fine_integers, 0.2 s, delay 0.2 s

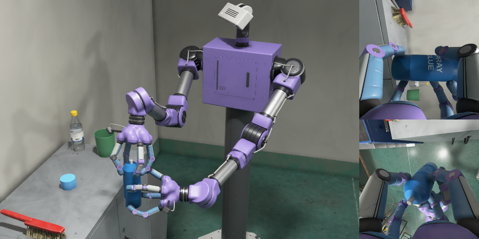R 808 -160 217, 39 6 -92, -73 62 -27, 62, tips 0 -41 178, 41 0 178, 0 41 178, -41 0 178. L 811 -155 127, 34 -94 0, 64 23 73, 107, tips 0 65 178, 61 3 178, -3 -62 178, -61 -4 178. Camera 1932 601 1089, -81 -40 -44, -44 90 -2
80766,-16012,21681,-12046,24720,-1690,6167,0,-4059,17793,4079,-43,17824,-14,4068,17829,-4097,16,17778,81105,-15547,12674,13433,8243,-3214,10675,0,6475,17811,6149,260,17793,-299,-6160,17802,-6115,-427,17767

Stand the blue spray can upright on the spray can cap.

81193,-17502,21793,-12026,24683,-1707,4706,0,-2596,17200,1897,43,16944,51,1951,16923,-2125,-20,16986,81095,-15495,12607,13446,8243,-3201,12922,0,7485,17807,7478,-18,17847,-37,-7448,17851,-7426,-77,17815
